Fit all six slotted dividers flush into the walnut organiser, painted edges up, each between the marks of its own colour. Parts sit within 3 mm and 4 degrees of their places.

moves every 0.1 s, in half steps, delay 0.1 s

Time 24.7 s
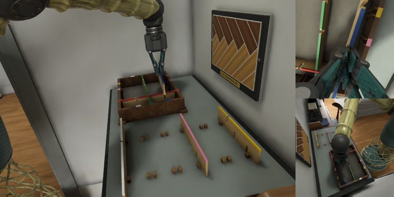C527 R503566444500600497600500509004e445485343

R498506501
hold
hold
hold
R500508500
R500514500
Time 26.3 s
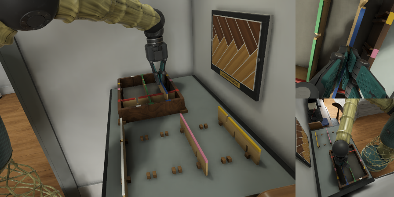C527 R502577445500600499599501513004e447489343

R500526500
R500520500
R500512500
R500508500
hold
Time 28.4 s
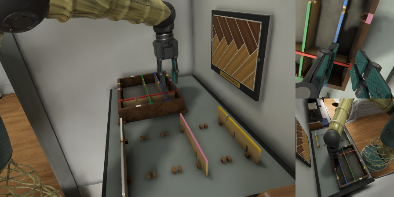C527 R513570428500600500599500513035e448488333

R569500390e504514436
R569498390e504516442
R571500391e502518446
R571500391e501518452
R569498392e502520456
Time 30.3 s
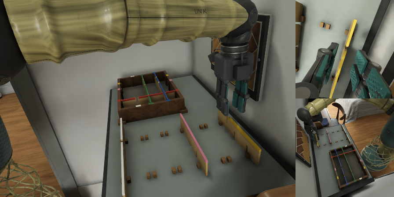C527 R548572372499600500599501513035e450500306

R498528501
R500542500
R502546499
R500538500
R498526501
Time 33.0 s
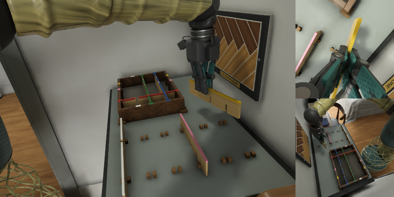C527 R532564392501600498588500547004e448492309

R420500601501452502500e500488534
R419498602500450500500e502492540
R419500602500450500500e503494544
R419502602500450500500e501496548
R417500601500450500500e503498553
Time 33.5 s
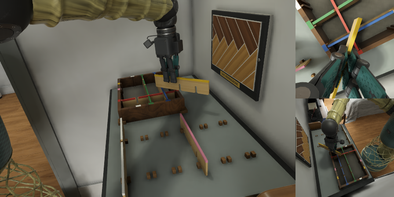C527 R510564420501600498557500582004e448489318

R419500602500450500500e504502557
R420500601500452500500e502502561
R420502601500452500500e500502565
R420500598500452500500e498504567
R425502591500456500500e497506562
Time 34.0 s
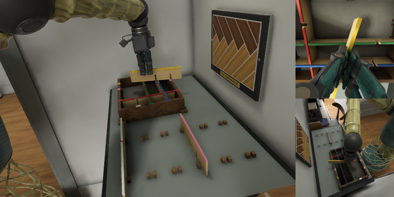C527 R488564448502600499513501599004e448489335

R440508574501464502500e498510554
R457514554503474500500e499512540
R476516531502484499500
R489514512
R497508503501498502500
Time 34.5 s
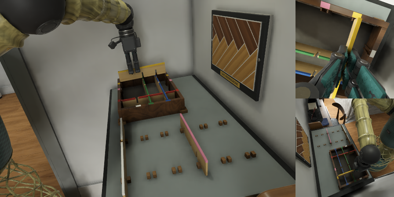C527 R476567464503600500487501599004e448491348

hold
R502500499500500500500
hold
hold
hold
hold
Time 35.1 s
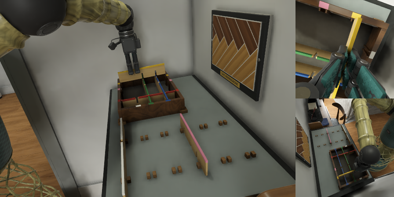C527 R475568464503600500486500599004e448492348

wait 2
R502508499
R502514499
R500512500
R497504500
R497500500500500503500
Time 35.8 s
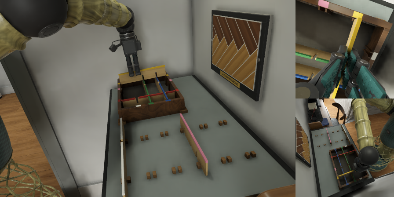C527 R476570464502600500487500599004e448493349

R500502500500500506500
R501508502
R501514502
R500520500
R500528500e507518502
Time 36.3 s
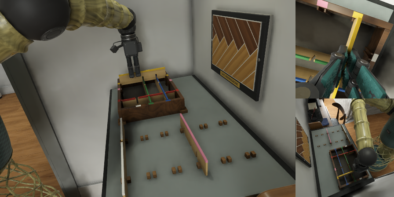C527 R476572464500600500487500599004e449494349

R500532500e508520501
R500530500e507516502
R500524500
R497520500
R500514500
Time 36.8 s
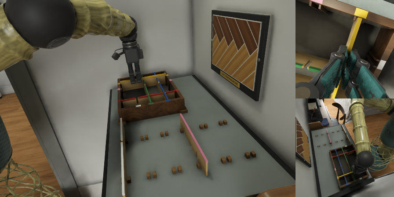C527 R476580464500600500487500599004e451499349

R500508500
R500504500
hold
hold
R500502500500500500529
hold
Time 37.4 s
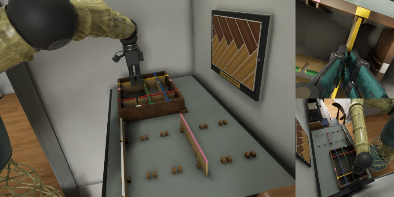C527 R476582464500600500486500599004e451499350

hold
hold
hold
hold
R499486498
R499460496500502500500
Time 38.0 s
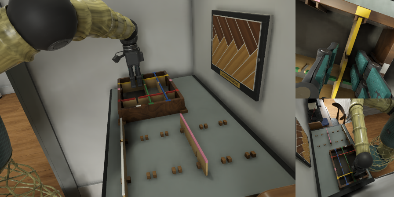C527 R476582464500600500487500599035e451500350

R499440483500508500500e492470481
R498432463500516500500e491462461
R498448439500524500500e491460440
R496472414500534500500e491464418
R495494395498544501500e491470403
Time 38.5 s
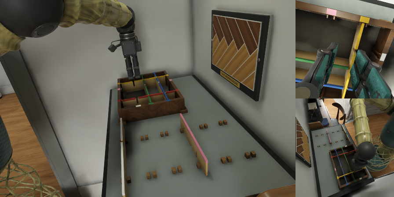C527 R475569456500600500498500600035e448491341

R494500385498548501500e486470397
R493500380498548501500e480470392
R495498379500550500500e474472391
R495500379500550500500e471476394
R496500378498550501500e467478395
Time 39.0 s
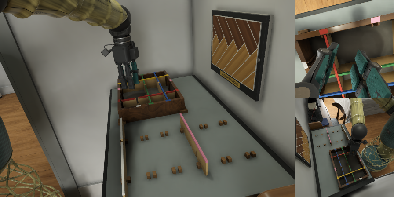C527 R474568425501600500541500591035e444482312

R495500379498550501500e462480399
R495500379498550501500e456482398
R495498379498550501500e452486399
R495500379498550501500e449490402
R495500379498550501500e446494404
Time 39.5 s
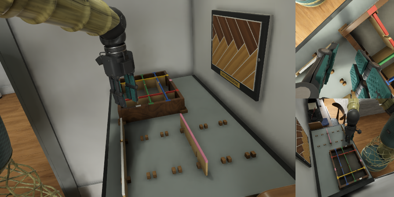C527 R472568391500600500578500562035e433477283

R495498379498550501500e443496407
R494500387498546501500e444500414
R496500405498538501500e451504429
R499500428498530501500e462504448
R500500453497520500500e476502468
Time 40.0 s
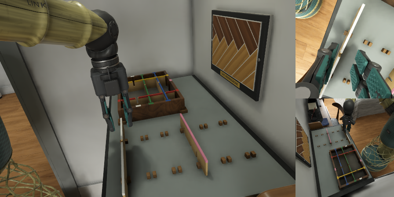C527 R470568361500600501597500523035e417477258

R499500474497510500500e487500485
hold
hold
hold
hold
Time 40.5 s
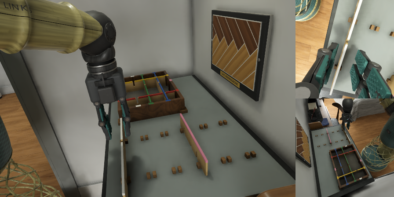C527 R470568354500600500599500514035e414478254

R500518500
R500540497
R500558497
R500564497e517526499
R499554498e517526499
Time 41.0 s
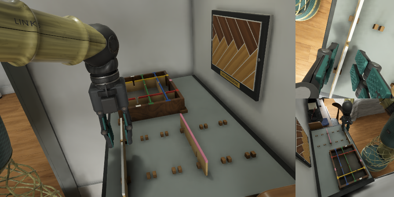C527 R470575353499600499599501514035e416480254

R499538498
R500516500
hold
hold
R500500500
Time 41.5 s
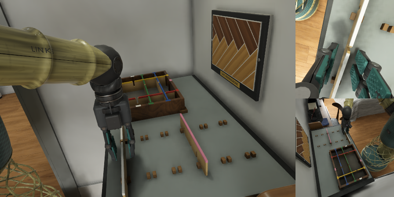C527 R470584353500600499599501514035e419483254

R498500501500502500465
hold
hold
hold
hold
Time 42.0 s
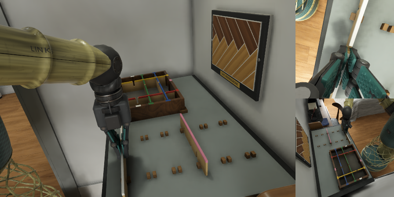C527 R470584353500600500599500513004e418483254

hold
R500476500
R500448503
R500424513e484474503
R502416530e492470515
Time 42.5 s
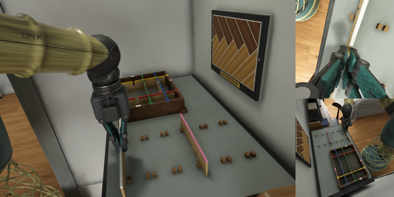C527 R470577354500600500599500513004e417481254

R502434556e509466542
R506458581e527466566
R506480607e543472589
R507494620e551480601
R506500625e550484609
